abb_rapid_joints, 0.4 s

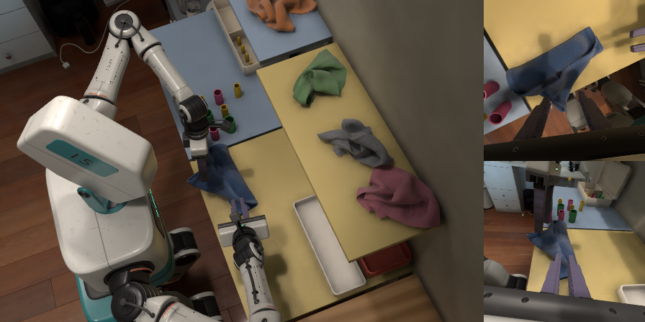R joints 108 46 -134 131 50 -4 31, 354 7 120, 13 81 -57, 99 -17 0, 14. L joints 111 56 -119 134 -80 66 -123, 299 169 91, -10 -18 -98, -24 -95 20, 60. Torso joints 302. Base. Camera 267 -600 1515, 9 46 -88, 93 -35 -9
T_ROB_R: MoveAbsJ [108.5,45.6,-133.6,131.0,50.2,-4.5,31.2], vmax, fine, tool0;
T_ROB_R: g_MoveTo 13.7;
T_ROB_L: MoveAbsJ [111.4,56.1,-118.8,133.7,-79.6,65.8,-123.1], vmax, fine, tool0;
T_ROB_L: g_MoveTo 59.9;
Set_torso [302.2];
Set_base [0.0,0.0,0.0];

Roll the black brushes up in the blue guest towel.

T_ROB_R: MoveAbsJ [108.3,45.7,-133.5,131.0,50.1,-4.6,31.1], vmax, fine, tool0;
T_ROB_L: MoveAbsJ [116.9,49.0,-115.6,129.6,-76.8,70.6,-119.4], vmax, fine, tool0;
Set_base [-0.1,-0.2,0.0];
